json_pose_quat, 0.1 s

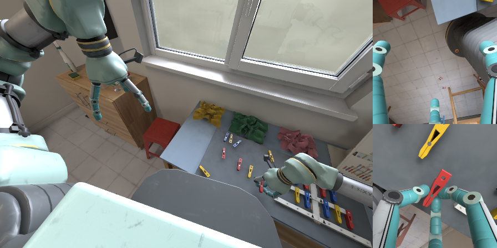R 340 -274 58, 0 6 -100, -8 -100 -6, 12, tips 0 -18 146, 10 7 144, -9 7 144. L 339 299 419, 0 0 -100, 0 -100 0, 142, tips 0 82 147, 71 -41 147, -71 -41 147. Base. Camera 99 22 679, 62 18 -76, 28 -96 0
{"right": {"position": [0.340, -0.274, 0.058], "rotation": [0.028, -0.999, 0.041, -0.001], "gripper": 0.012, "thumb": [0.000, -0.018, 0.146], "index": [0.010, 0.007, 0.144], "middle": [-0.009, 0.007, 0.144]}, "left": {"position": [0.339, 0.299, 0.419], "rotation": [0.001, 1.000, 0.000, -0.001], "gripper": 0.142, "thumb": [0.000, 0.082, 0.147], "index": [0.071, -0.041, 0.147], "middle": [-0.071, -0.041, 0.147]}, "base": [0.000, 0.000, 0.000]}

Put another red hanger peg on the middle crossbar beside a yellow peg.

{"right": {"position": [0.351, -0.348, 0.055], "rotation": [0.038, -0.996, 0.080, -0.003], "gripper": 0.000, "thumb": [0.000, -0.008, 0.142], "index": [0.011, 0.002, 0.143], "middle": [-0.010, 0.000, 0.142]}}
